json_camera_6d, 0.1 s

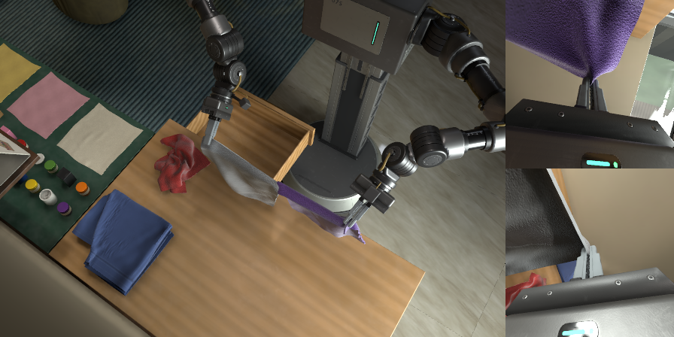R -129 -81 1405, -31 95 8, -30 -1 -95, 3. L 256 140 1284, -59 78 17, 75 62 -24, 4. Base. Camera 2482, -3 -45 -89
{"right": {"position": [-0.129, -0.081, 1.405], "rotation": [0.903, 0.316, -0.291, -0.303, -0.013, -0.953], "gripper": 0.003}, "left": {"position": [0.256, 0.140, 1.284], "rotation": [0.295, 0.011, 0.956, 0.748, 0.620, -0.238], "gripper": 0.004}, "base": [0.000, 0.000, 0.000]}

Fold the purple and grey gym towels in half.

{"right": {"position": [-0.128, -0.082, 1.404], "rotation": [0.904, 0.316, -0.289, -0.300, -0.017, -0.954], "gripper": 0.000}, "left": {"position": [0.257, 0.139, 1.283], "rotation": [0.297, 0.018, 0.955, 0.749, 0.616, -0.245], "gripper": 0.003}, "base": [0.001, 0.000, -0.001]}
